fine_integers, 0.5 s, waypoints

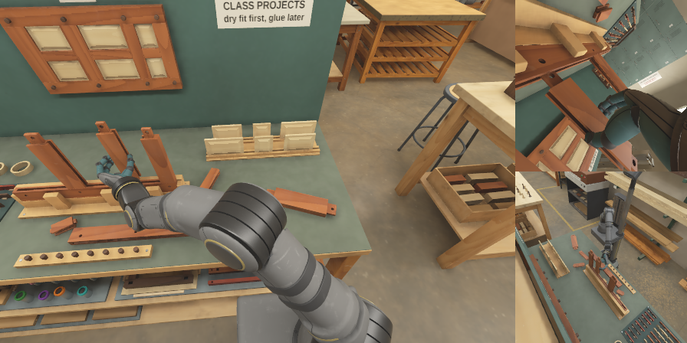R 497 481 1046, 100 2 3, -2 100 -1, 32, tips 13 16 104, 20 61 105, 6 61 105. Base. Head -5 48. Camera 18 153 1494, 67 -6 -74, -9 -100 0
49748,48132,104581,-236,15419,54,3226,1263,1612,10443,2012,6097,10531,563,6099,10498,0,0,0,-864,8393

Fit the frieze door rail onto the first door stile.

49748,48132,102981,-239,15485,45,1751,1355,2914,10178,1889,5434,10412,527,5475,10333,-3,0,0,-885,8392
